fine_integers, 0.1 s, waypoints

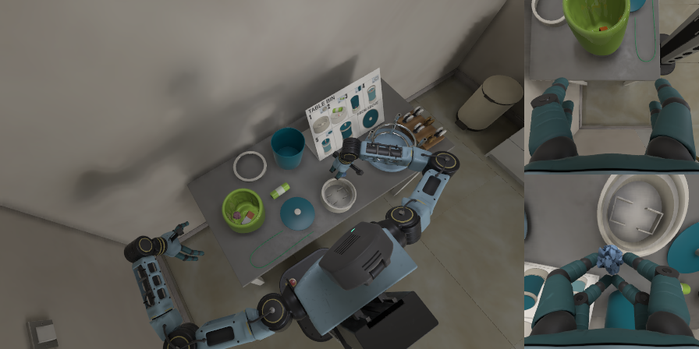R 403 -297 141, 6 1 -100, -26 97 0, 28, tips 19 -21 130, 19 23 131, -19 6 132, -19 -6 132. L 443 390 266, 0 -50 -87, -100 0 0, 112, tips 19 66 131, 19 -66 131, -19 -66 131, -19 66 131. Base. Camera 91 176 1313, 38 -14 -91, -52 -85 -9
40251,-29674,14143,-4029,30548,94,2774,1858,-2131,13028,1857,2263,13061,-1857,568,13151,-1857,-596,13156,44297,39050,26611,19278,-19245,5133,11170,1857,6607,13106,1857,-6603,13107,-1857,-6601,13108,-1857,6608,13105,0,0,0

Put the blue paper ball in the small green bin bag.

40709,-21999,18157,-4800,30020,398,1263,1858,-1717,12908,1857,1548,12837,-1857,-430,12716,-1857,375,12700,44306,39073,26588,19250,-19212,5170,11170,1857,6610,13104,1857,-6607,13104,-1857,-6608,13104,-1857,6613,13102,-17,-80,-5
